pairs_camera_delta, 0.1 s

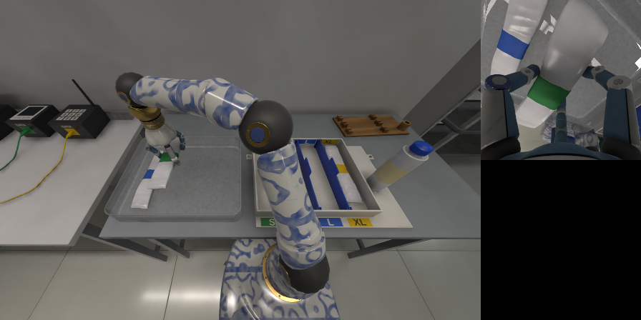R -243 -18 582, 2 59 81, 100 -4 0, 69, tips 0 -46 147, 37 24 147, -32 20 146. Base. Head 0 52. Camera 568, 0 -62 -78

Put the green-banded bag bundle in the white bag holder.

position x=+38 y=-22 z=-22 rotation rx=+0.3 ry=-0.4 rz=+0.3 grip=-16 thumb thumb_x=+0 thumb_y=+6 thumb_z=-1 index index_x=-4 index_y=-5 index_z=-1 middle middle_x=+1 middle_y=-2 middle_z=-1 | base forward=+0 left=+0 turn_left=+0.0 | head pan=-0.1 tilt=-0.1
